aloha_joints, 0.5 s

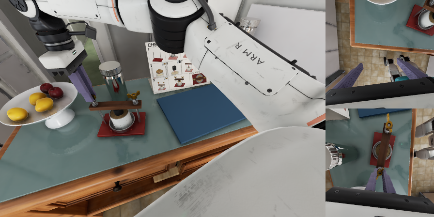R joints 112 -7 -110 43 121 -92 162, 556 16 182, 0 0 -100, -90 43 0, 19. L joints -22 125 45 118 -53 89 -132, 347 272 229, 0 0 -100, 0 -100 0, 128. Torso joints 386. Base. Head -31 46. Camera 139 -42 456, 59 -36 -72, -52 -86 0
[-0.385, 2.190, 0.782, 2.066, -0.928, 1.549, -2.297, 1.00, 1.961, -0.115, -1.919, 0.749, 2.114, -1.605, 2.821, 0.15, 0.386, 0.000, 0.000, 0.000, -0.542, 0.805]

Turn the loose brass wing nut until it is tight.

[-0.386, 2.189, 0.782, 2.066, -0.930, 1.548, -2.297, 1.00, 1.966, -0.119, -1.936, 0.748, 2.131, -1.598, 2.914, 0.44, 0.386, 0.000, 0.000, 0.000, -0.541, 0.804]
